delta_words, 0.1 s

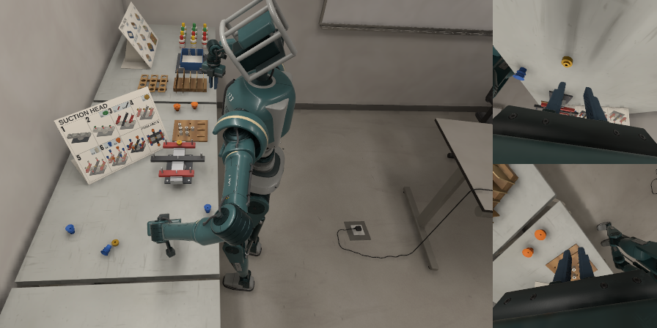R -104 926 1438, -1 100 -1, 94 1 -34, 14. L -220 1040 664, -9 78 62, -99 0 -14, 35. Base. Camera 1970, 5 72 69, 100 -7 0

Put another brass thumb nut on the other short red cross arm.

R right 0 L right 6 down 6 near 17 tipaway 8 cw 12 B500500500
